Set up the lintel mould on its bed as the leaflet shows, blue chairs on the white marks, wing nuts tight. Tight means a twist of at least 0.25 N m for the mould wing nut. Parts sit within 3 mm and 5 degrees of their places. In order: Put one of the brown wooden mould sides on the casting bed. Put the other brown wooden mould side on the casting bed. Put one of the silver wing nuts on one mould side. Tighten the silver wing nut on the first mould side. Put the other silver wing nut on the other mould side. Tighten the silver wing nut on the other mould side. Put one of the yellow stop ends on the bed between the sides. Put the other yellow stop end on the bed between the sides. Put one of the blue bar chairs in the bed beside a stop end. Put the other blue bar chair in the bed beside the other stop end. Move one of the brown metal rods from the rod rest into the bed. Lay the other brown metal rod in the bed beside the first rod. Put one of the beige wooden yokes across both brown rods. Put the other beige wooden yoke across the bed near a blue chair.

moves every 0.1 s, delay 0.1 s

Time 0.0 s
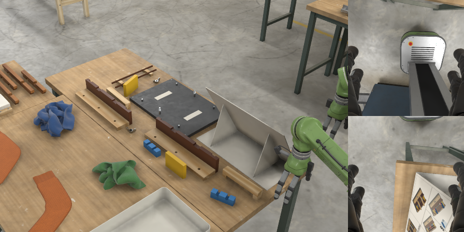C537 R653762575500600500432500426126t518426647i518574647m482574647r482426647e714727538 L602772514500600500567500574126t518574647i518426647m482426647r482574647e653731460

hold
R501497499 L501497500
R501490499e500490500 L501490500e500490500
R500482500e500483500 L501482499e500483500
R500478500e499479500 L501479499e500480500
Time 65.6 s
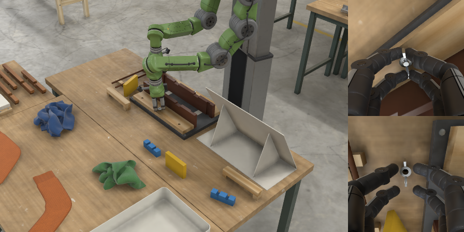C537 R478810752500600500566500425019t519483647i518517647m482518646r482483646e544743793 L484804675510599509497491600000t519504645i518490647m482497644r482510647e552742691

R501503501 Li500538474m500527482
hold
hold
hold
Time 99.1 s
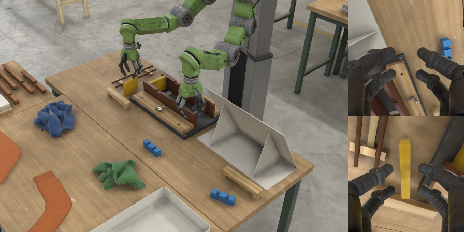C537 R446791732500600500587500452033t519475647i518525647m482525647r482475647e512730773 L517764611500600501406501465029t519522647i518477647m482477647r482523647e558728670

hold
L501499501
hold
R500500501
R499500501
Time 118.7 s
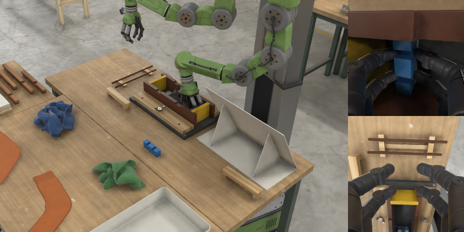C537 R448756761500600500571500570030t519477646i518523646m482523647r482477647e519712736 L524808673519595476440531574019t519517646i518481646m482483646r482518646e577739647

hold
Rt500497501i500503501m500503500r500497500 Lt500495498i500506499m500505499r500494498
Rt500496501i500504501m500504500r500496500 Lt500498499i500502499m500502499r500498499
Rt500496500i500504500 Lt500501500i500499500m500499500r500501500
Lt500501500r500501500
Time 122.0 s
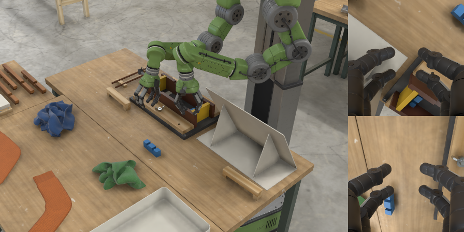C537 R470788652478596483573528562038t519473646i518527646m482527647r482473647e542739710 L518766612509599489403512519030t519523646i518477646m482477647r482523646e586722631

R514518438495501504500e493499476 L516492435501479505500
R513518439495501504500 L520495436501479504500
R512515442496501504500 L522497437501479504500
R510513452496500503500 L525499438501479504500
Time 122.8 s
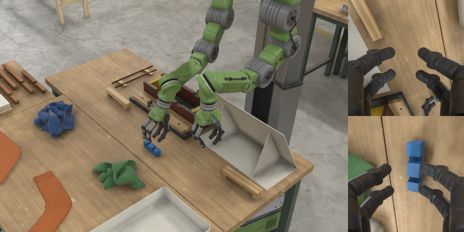C537 R477800613470592476572538558038t519473646i518527646m482527647r482473647e538737693 L533764562502600498407501463030t519523646i518477646m482477647r482523646e583721617

L516499467500488502500
L509499483500494501500
hold
L501499500
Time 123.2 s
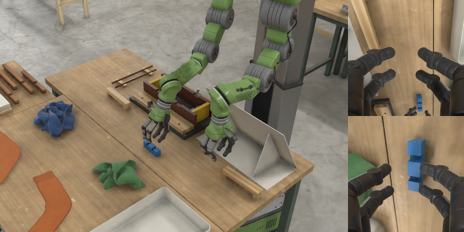C537 R477800613469592476571539558038t519473646i518527646m482527647r482473647e538737693 L539764547500600501415500448030t519523646i518477646m482477647r482523646e582720608

L501499501
hold
hold
R500499502 L500499502
L499499503
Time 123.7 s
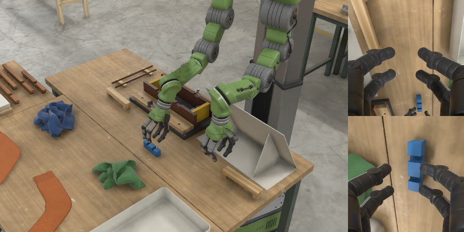C537 R477800613469592476571539558038t519473646i518527646m482527647r482473647e538737693 L539764547500600500415500448030t519523646i518477646m482477647r482523646e582721608

R499500502
R500500502
hold
hold
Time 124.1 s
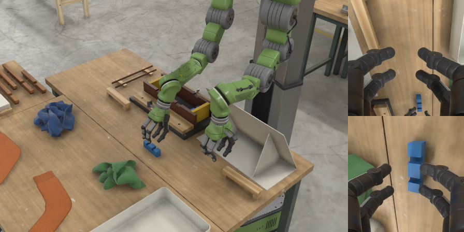C537 R477800613469592476571539558038t519473646i518527646m482527647r482473647e538738694 L539764547500600500415500448030t519523646i518477646m482477647r482523646e582721609

R500513501
R500527500
R500530500499501499500
R501523501
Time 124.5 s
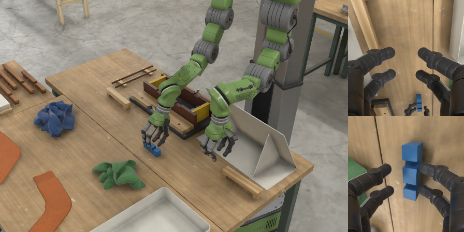C537 R477808613470592476571539558038t519473646i518527646m482527647r482473647e537738693 L539763547500600500415500448030t519523646i518477646m482477647r482523646e582721609

R501513502
R501504502
hold
hold
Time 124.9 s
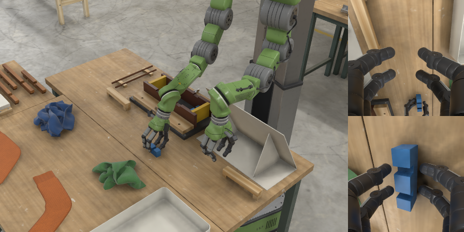C537 R477813613470592475572539557038t519473646i518527646m482527647r482473647e537738692 L539764547500600500415500448030t519523646i518477646m482477647r482523646e582721609

Rt500502500i500498500m500497500r500503500
Rt500508500i500492500m500491500r500509500
Rt500501500i500498500m500498500r500502500
Rt500505499i500493499m500492498r500508498
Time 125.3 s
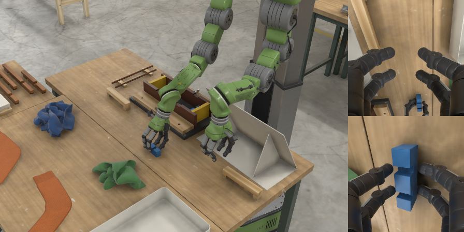C537 R477812613470592475572539557029t519478646i518523646m482522647r482478647e537738692 L539764547500600500415500448030t519523646i518477646m482477647r482523646e582721609

Rt500503500i500497500m500496500r500504500
Ri500496500m500495500r500505500
Rt500503501i500496501m500502501r500498501
Rt500501500i500499500m500498499r500502499
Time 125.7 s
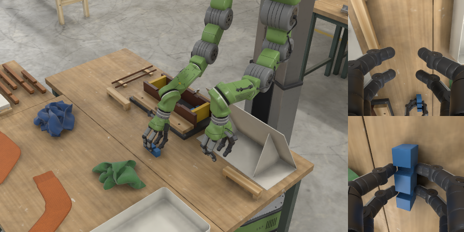C537 R477812613470592475572539557024t519480647i518520647m482520647r482480647e537738692 L539763547500600500415500448030t519523646i518477646m482477647r482523646e582721609

Rt500504498i500494498m500492497r500508497
Rt500508497i500489495m500487495r500514495
R501497501t500506498i500491497m500490497r500510497
R502484503500503500500
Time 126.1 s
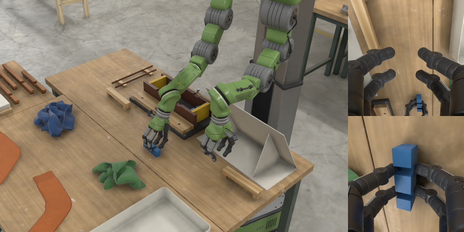C537 R477812613470592475572539557021t519482646i518518646m482518646r482482646e537738692 L539764547500600500415500448030t519523646i518477646m482477647r482523646e582721609

R506469508500508498500
R515458518501519495500i500491497m500490497r500509497
R524454528501531492500t499505498i500489496m500489496r500511496
R531454535502541491500t499507498i500488496m500488496r500512496
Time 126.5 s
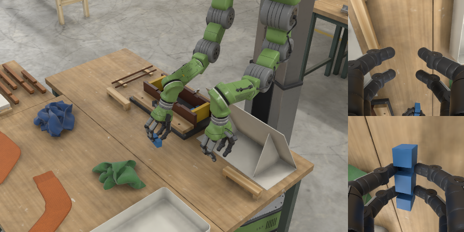C537 R481799618470594481583535542021t519482646i518519646m482518646r482482646e539738695 L539764547500600501415500448030t519523646i518477646m482477647r482523646e582721609

R534456539502545492500i500487495m500487495
R534458539503547494500r500512496
R534460540504548496500t500507497
R533461539504548499500
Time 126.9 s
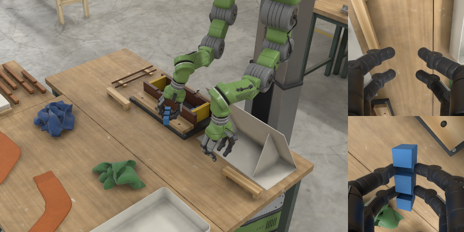C537 R495780634473596501595526482020t518482646i518518646m482518646r482483646e545737701 L539763547500600501415500448030t519523646i518477646m482477647r482523646e582721609

R532463537505546501500
R527469530504538502500
R521477522504528502500
R511488513503516501500
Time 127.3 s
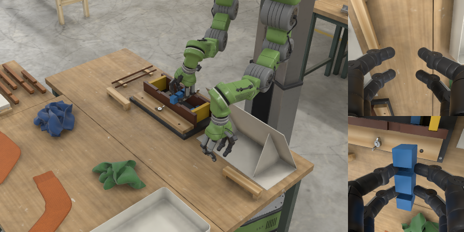C537 R508765649478595521566530431020t519483645i518518646m482518646r482483646e550726705 L539763547500600501415500448030t519523646i518477646m482477647r482523646e582721609

R504496506
Re499490499
hold
hold
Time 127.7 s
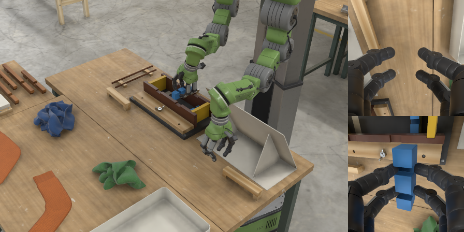C537 R509764650479595524562531428020t519483645i518518646m482518646r482483646e550723706 L539764547500600501415500448030t519523646i518477646m482477647r482523646e582721608

B500499500
B499494500
L501499502 B498483500
B497471500
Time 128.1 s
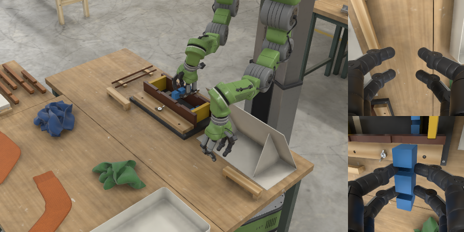C537 R509764652479595524562532428020t519483645i518518646m482518646r482483646e549723709 L539764549500600501415500448030t519523646i518477646m482477647r482523646e581721612

B495460500
B494450499
B493443499
B493438499
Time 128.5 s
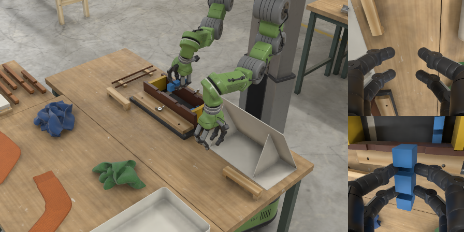C537 R502764673479595524562531428020t519483645i518518646m482518646r482483646e543723728 L531763570500600500415500448030t519523646i518477646m482477647r482523646e574721631

B493436500
L502500498500499500500 B493437500
L501500499 B493441500
B493446499
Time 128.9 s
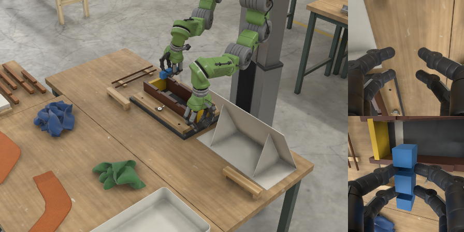C537 R493764698479595523562531428020t519483645i518518646m482518646r482483646e534723753 L522763595500600500415500447030t519523646i518477646m482477647r482523646e565721656

B494453499
B496462499
B497473500
B498485500
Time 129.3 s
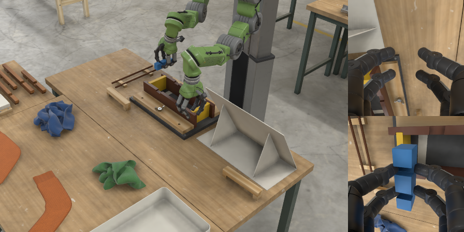C537 R488764714479595523562531428020t519483645i518518646m482518646r482483646e529723767 L517763611500600500415500447030t519523646i518477646m482477647r482523646e561721670

hold
R503499496
hold
hold
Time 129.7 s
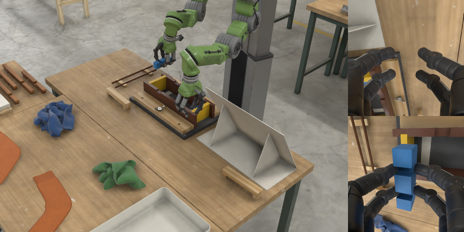C537 R488764715479595524562532428020t519483645i518518646m482518646r482483646e528723770 L517764612500600501415500447030t519523646i518477646m482477647r482523646e560721673

hold
hold
hold
hold
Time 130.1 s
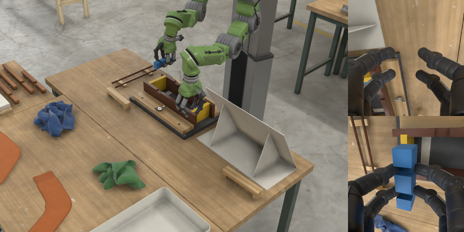C537 R487764716479595524562531428020t519483645i518518646m482518646r482483646e528723771 L517763613500600500415500447030t519523646i518477646m482477647r482523646e560721673

hold
R501516499
R501533499e501517501
R501543500
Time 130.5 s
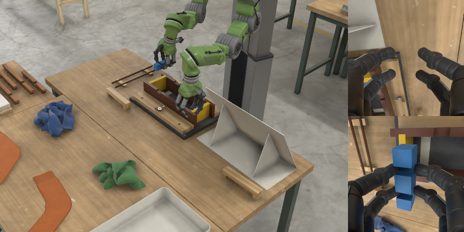C537 R488771715479595524562532428020t519483645i518518646m482518646r482483646e528727771 L517764612500600500415500447030t519523646i518477646m482477647r482523646e560721673

R501544500500500500500
R501534500
R502521500
R501509501
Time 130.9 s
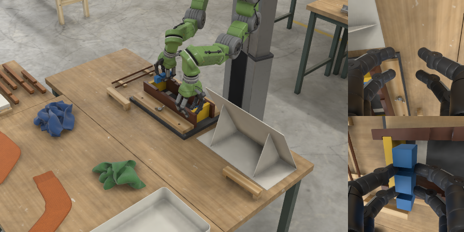C537 R488785714479595525562532428020t519483645i518518646m482518646r482483646e528733770 L517763612500600500415500447030t519523646i518477646m482477647r482523646e560721673

hold
hold
hold
R501502502498499500500
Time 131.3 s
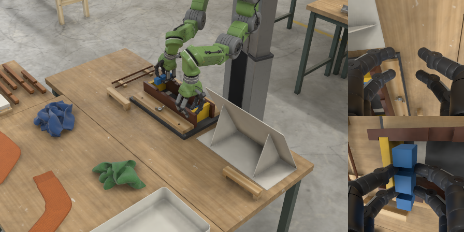C537 R488786714479595524562532428020t519483645i518518646m482518646r482483646e529734771 L517764612500600500415500447030t519523646i518477646m482477647r482523646e560721673

R501504502496499500500
R500504502
R500504502t500506498i500486495r500511497
R501510501e500500501
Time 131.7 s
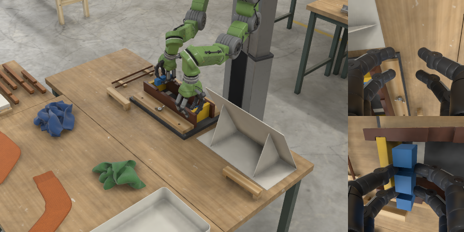C537 R488788715479596521562529428020t519482645i518518646m482518646r482483646e529736773 L517763612500600500415500447030t519523646i518477646m482477647r482523646e560721673

R501518501
R501524501
R500526501
R500527501
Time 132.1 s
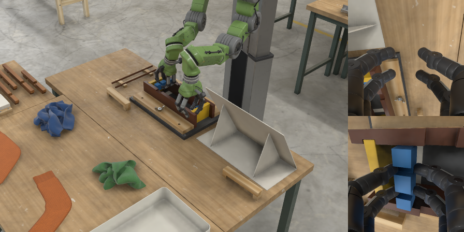C537 R488798714479595522562530428020t519482646i518518646m482517646r482482646e529738773 L517764612500600500415500447030t519523646i518477646m482477647r482523646e560721673

R500526502
R501522502499499500500
R501516501
R501508501
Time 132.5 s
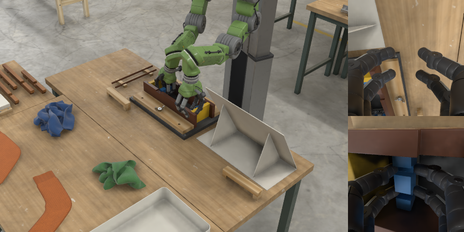C537 R488808715479596521563530428020t519482646i518518646m482517646r482482646e529741773 L517764612500600500415500447030t519523646i518477646m482477647r482523646e560721673

hold
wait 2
Rt500505498i500490496m500491497r500509497
Rt500502499i500497499m500497499r500503499
Rt500499500i500501500m500501500r500499500
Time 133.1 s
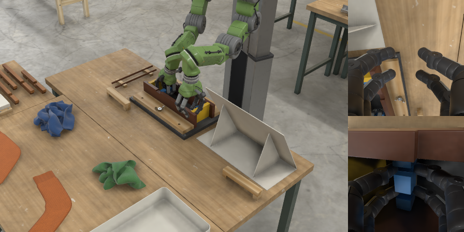C537 R488808714479596521563529428020t519482646i518518646m482517646r482482646e529741773 L517764612500600500415500447030t519523646i518477646m482477647r482523646e560721673

Rt500499500i500501500m500501500r500499500
Rt500498500i500502500m500502500r500498500
Rt500497500i500502500m500502500r500498500
R500500502i500502500r500498500
R500500502
R500497502t500497500
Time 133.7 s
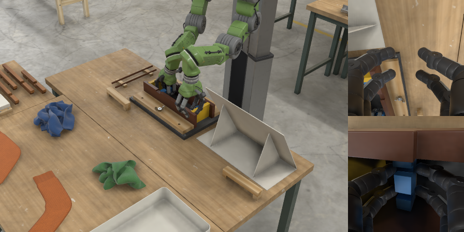C537 R488808714479596521563530428025t519480645i518521646m482520646r482479646e529741773 L517764612500600500415500447030t519523646i518477646m482477647r482523646e560721673

R500484502
R500467502
R500451505t500501500m500501500r500499500
R499446512499500499500
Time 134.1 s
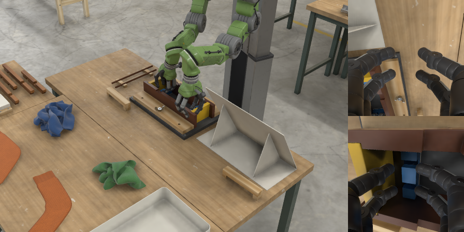C537 R488796715479596520563529428029t519477646i518521646m482521646r482479646e530738774 L517764612500600500415500447030t519523646i518477646m482477647r482523646e560721673

R495458533497501496500t500501501i500501500m500502500r500498500
R489477554496501495500t499499501m500502500
R480495564495500494500i500502500
R471507561495500494500
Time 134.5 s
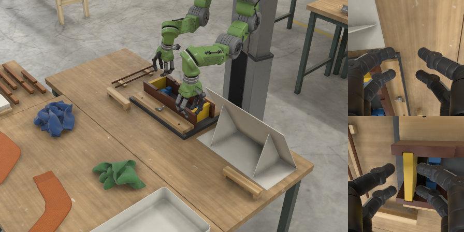C537 R485784730484598515564521426029t519477646i518522646m482523646r482477646e533735784 L517764612500600501415500447030t519523646i518477646m482477647r482523646e560721673

R461517552495500494500
R453523541495500494500
R448526530495500494500
R447527524495500495500
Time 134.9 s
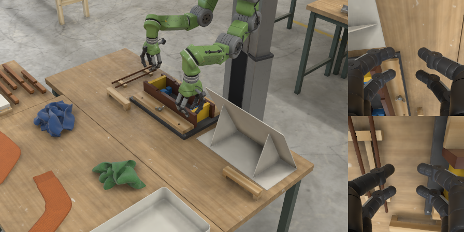C537 R468792750495600506566508425030t518477646i518523646m482523646r482477646e537737789 L517763612500600500415500447030t519523646i518477646m482477647r482523646e559721673

R455523518496500497500
R466517513497500498500
R482509508
R495502504499500501500
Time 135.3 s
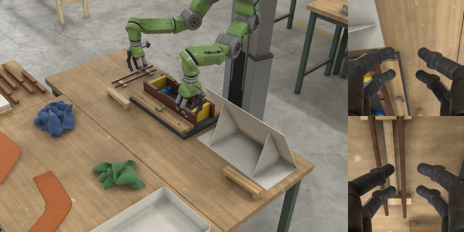C537 R450801757501600500566499425031t518477646i518524646m482523646r482477646e523739783 L516764612500600500415500447030t519523646i518477646m482477647r482523646e560721673

hold
R501499500
R500502499t500502500i500498500m500498500r500502500
R499514499t500505500i500496500m500496500r500505500
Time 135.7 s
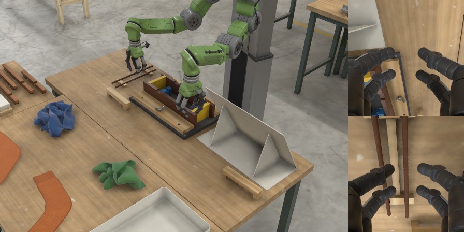C537 R451801757500600499566500425030t518477646i518523646m482523646r482477646e523739783 L517763612500600500415500447030t519523646i518477646m482477647r482523646e560721673

R499525499m500496500
R501528500500501500500i500496500m500496500r500504500
R501522500t500502499m500497499r500503499
R502513501t500505498i500493498m500492498r500508498
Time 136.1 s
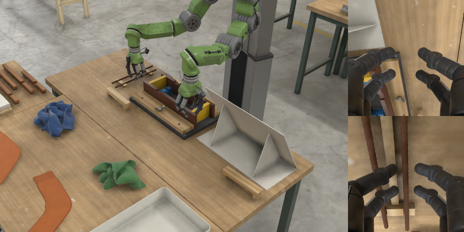C537 R450811756500600500566500424021t518482646i518519646m482519646r482481646e522741783 L516764612500600500415500447030t519523646i518477646m482477647r482523646e560721673

Rt501500500i500500501m500499500r500501500
Rt500502500i500496499m500496499r500504499 L501499501
Rt500498501i500502501m500503501r500497501
Rt500501501i500498501m500500501r500500501
Rt500503501i500497501m500498501r500502501
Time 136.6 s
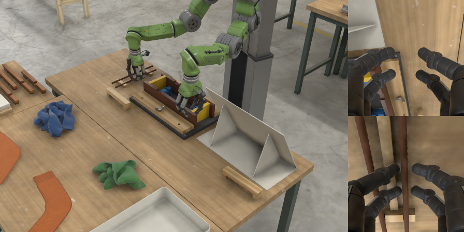C537 R450813756500600500566500424017t518484646i518516646m482516646r482484646e523742783 L517763612500600500415500447030t519523646i518477646m482477647r482523646e560721673

hold
Rt500505500i500494500m500496500r500505500
Rt500505500i500494500m500496500r500505500
Rt500501500i500494500m500496500r500502500
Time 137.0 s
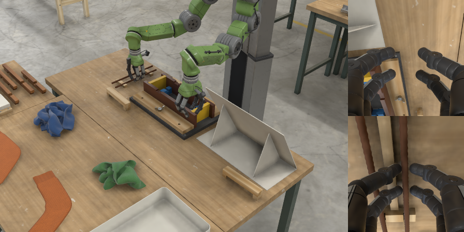C537 R450813756500600500566500424008t519488647i518511647m482512646r482488647e523742783 L517763612500600500415500447030t519523646i518477646m482477647r482523646e560721673

Ri500499499m500496500r500499499
Rt500505498i500494498m500496499r500505498
Rt500511495i500488494m500490495r500514494
Rt500516493i500481491m500484492r500521491
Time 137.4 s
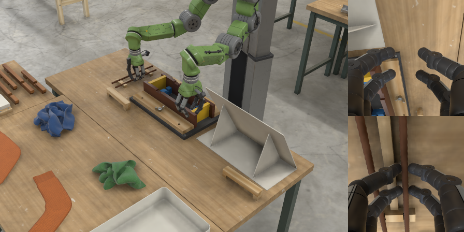C537 R450813756500600500566500424006t519488647i518510647m482510647r482488646e523742783 L517763612500600500415500447030t519523646i518477646m482477647r482523646e560721673

R500497500t500516493i500479490m500482491r500521491
R501484499500499500500m500482491
R503469497500497501500t500514494
R512458487499491502500i500479489r500519491
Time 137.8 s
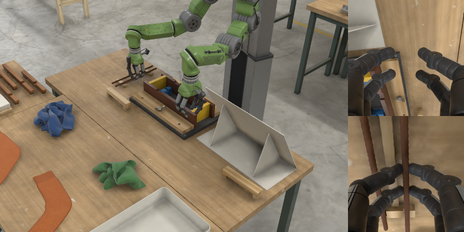C537 R450809756500600500566500425004t519490646i518510647m482510646r482490646e523741783 L516763612500600500415500447030t519523646i518477646m482477647r482523646e560721673

R521454476498483503500
R530460465497475505500
R536470457496470506500
R540480453497468507500
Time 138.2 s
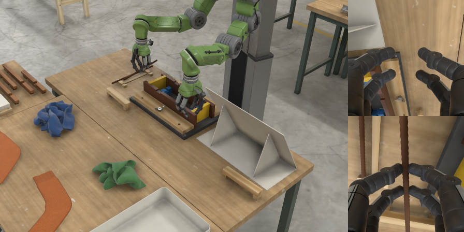C537 R462791742493600495587504451004t519490647i518510647m482510646r482490646e531738785 L517763612500600500415500447030t519523646i518477646m482477647r482523646e560721673

R541485452498466509500
R541488451498465509500
R541489451498465509500
R542490451499466510500
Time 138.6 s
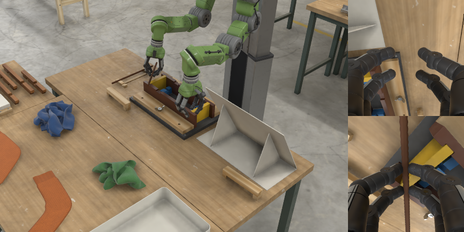C537 R478785720484598488599516498004t519490647i518510647m482510646r482490646e535738788 L517763612500600500415500447030t519523646i518477646m482477647r482523646e559721673

R543491451500466511500
R543494451500466512500
R541498452501467512500
R535506460501473511500
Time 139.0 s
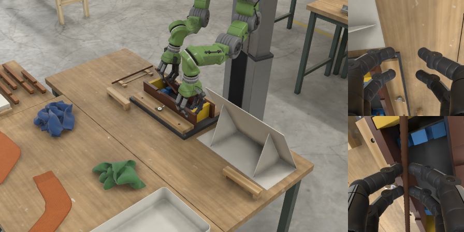C537 R493783702476595481587530539004t519490647i518510647m482510646r482490646e534738786 L517763612500600500415500447030t519523646i518477646m482477647r482523646e559721673

R526512470501479508500
R516515484500488505500
R507512494499495502500
R502507500
